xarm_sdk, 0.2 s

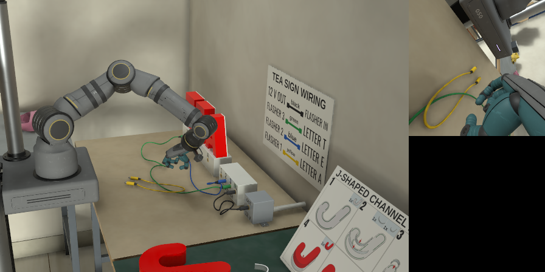R 449 -31 81, 19 30 -94, -86 51 -1, 10, tips 15 23 91, 15 55 92, 5 36 62. Base. Camera -7 -1552 839, 32 87 -37, 94 -33 2
arm.set_servo_cartesian([448.6, -30.6, 81.3, -179.5, 20.4, -120.7])
arm.set_gripper_position(103)
arm.move_thumb(14.5, 23.5, 90.6)
arm.move_index(14.6, 55.3, 91.5)
arm.move_middle(4.9, 36.5, 62.1)
base.move(0.0, 0.0, 0.0)

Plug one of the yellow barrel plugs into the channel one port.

arm.set_servo_cartesian([414.4, -11.5, 79.8, -180.2, 19.5, -99.9])
arm.set_gripper_position(106)
arm.move_thumb(14.1, 23.4, 90.7)
arm.move_index(14.6, 54.9, 91.5)
arm.move_middle(5.3, 35.9, 61.6)
base.move(0.1, 0.0, 0.0)
